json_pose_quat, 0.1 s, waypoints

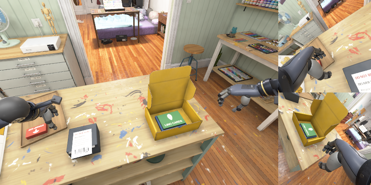R 527 -412 147, 3 4 -100, 64 76 6, 40, tips 15 19 124, 21 74 125, 4 75 125, -13 75 122, -28 77 109. L 481 358 121, 2 -5 -100, -92 -40 1, 60, tips 15 -12 124, 21 -87 125, 4 -87 125, -12 -87 121, -27 -86 110. Base. Head -1 42. Camera 134 -1 591, 74 -1 -67, -2 -100 0
{"right": {"position": [0.527, -0.412, 0.147], "rotation": [0.008, 0.342, 0.939, 0.027], "gripper": 0.040, "thumb": [0.015, 0.019, 0.124], "index": [0.021, 0.074, 0.125], "middle": [0.004, 0.075, 0.125], "ring": [-0.013, 0.075, 0.122], "little": [-0.028, 0.077, 0.109]}, "left": {"position": [0.481, 0.358, 0.121], "rotation": [0.017, 0.835, -0.549, 0.021], "gripper": 0.060, "thumb": [0.015, -0.012, 0.124], "index": [0.021, -0.087, 0.125], "middle": [0.004, -0.087, 0.125], "ring": [-0.012, -0.087, 0.121], "little": [-0.027, -0.086, 0.110]}, "base": [0.000, 0.000, 0.000], "head": [-0.019, 0.731]}

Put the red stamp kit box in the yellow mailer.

{"right": {"position": [0.526, -0.413, 0.147], "rotation": [0.008, 0.343, 0.939, 0.026], "little": [-0.028, 0.076, 0.109]}, "left": {"position": [0.494, 0.454, 0.117], "rotation": [0.019, 0.833, -0.552, 0.024], "gripper": 0.055, "thumb": [0.015, -0.017, 0.124], "index": [0.021, -0.082, 0.125], "middle": [0.004, -0.084, 0.125], "ring": [-0.012, -0.083, 0.121], "little": [-0.028, -0.085, 0.109]}, "head": [-0.006, 0.730]}
